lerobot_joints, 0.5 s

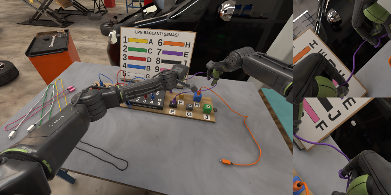R joints 91 24 -100 50 85 -46 10, 719 -199 937, 5 -9 -99, 95 32 2, 16, tips 15 25 125, 15 70 126, 7 44 70, -10 41 63, -22 40 57. L joints 69 10 -77 67 12 -40 62, 702 -53 937, 50 -17 -85, -80 29 -53, 0, tips 13 -42 123, 17 -49 125, 7 -45 63, -10 -43 56, -22 -42 51. Torso joints 406. Base. Head 12 45. Camera 105 16 1376, 69 15 -71, 21 -98 0
{"right_j1.pos": 90.8, "right_j2.pos": 24.4, "right_j3.pos": -99.7, "right_j4.pos": 49.6, "right_j5.pos": 84.7, "right_j6.pos": -45.8, "right_j7.pos": 9.8, "right_grip.pos": 17, "right_thumb_x.pos": 15.1, "right_thumb_y.pos": 25.3, "right_thumb_z.pos": 124.9, "right_index_x.pos": 15.1, "right_index_y.pos": 69.8, "right_index_z.pos": 126.2, "right_middle_x.pos": 6.5, "right_middle_y.pos": 43.8, "right_middle_z.pos": 70.2, "right_ring_x.pos": -9.5, "right_ring_y.pos": 41.1, "right_ring_z.pos": 62.6, "right_little_x.pos": -21.8, "right_little_y.pos": 40.3, "right_little_z.pos": 56.6, "left_j1.pos": 69.5, "left_j2.pos": 9.6, "left_j3.pos": -77.1, "left_j4.pos": 66.5, "left_j5.pos": 11.7, "left_j6.pos": -40.3, "left_j7.pos": 62.0, "left_grip.pos": 0, "left_thumb_x.pos": 12.9, "left_thumb_y.pos": -42.1, "left_thumb_z.pos": 123.4, "left_index_x.pos": 17.0, "left_index_y.pos": -49.5, "left_index_z.pos": 125.0, "left_middle_x.pos": 6.7, "left_middle_y.pos": -44.6, "left_middle_z.pos": 62.7, "left_ring_x.pos": -10.5, "left_ring_y.pos": -42.8, "left_ring_z.pos": 56.0, "left_little_x.pos": -22.0, "left_little_y.pos": -41.8, "left_little_z.pos": 51.1, "t1.pos": 405.6, "forward.pos": 0.0, "left.pos": 0.0, "turn_left.pos": 0.0, "pan.pos": 12.1, "tilt.pos": 45.3}

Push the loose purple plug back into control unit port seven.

{"right_j1.pos": 91.8, "right_j2.pos": 28.3, "right_j3.pos": -98.6, "right_j4.pos": 55.8, "right_j5.pos": 83.7, "right_j6.pos": -44.5, "right_j7.pos": 17.2, "right_grip.pos": 60, "right_thumb_x.pos": 15.1, "right_thumb_y.pos": -2.7, "right_thumb_z.pos": 122.9, "right_index_x.pos": 15.4, "right_index_y.pos": 94.8, "right_index_z.pos": 124.0, "right_middle_x.pos": 6.5, "right_middle_y.pos": 43.8, "right_middle_z.pos": 74.4, "right_ring_x.pos": -10.0, "right_ring_y.pos": 41.1, "right_ring_z.pos": 64.8, "right_little_x.pos": -21.8, "right_little_y.pos": 40.4, "right_little_z.pos": 58.9, "left_j1.pos": 69.5, "left_j2.pos": 9.6, "left_j3.pos": -77.1, "left_j4.pos": 66.5, "left_j5.pos": 11.7, "left_j6.pos": -40.3, "left_j7.pos": 61.9, "left_grip.pos": 0, "left_thumb_x.pos": 19.0, "left_thumb_y.pos": -70.2, "left_thumb_z.pos": 109.4, "left_index_x.pos": 23.0, "left_index_y.pos": -20.9, "left_index_z.pos": 109.0, "left_middle_x.pos": 6.7, "left_middle_y.pos": -44.4, "left_middle_z.pos": 63.2, "left_ring_x.pos": -9.8, "left_ring_y.pos": -42.6, "left_ring_z.pos": 56.0, "left_little_x.pos": -21.3, "left_little_y.pos": -41.1, "left_little_z.pos": 51.4, "t1.pos": 405.6, "forward.pos": 0.0, "left.pos": -0.2, "turn_left.pos": 0.0, "pan.pos": 12.0, "tilt.pos": 45.3}
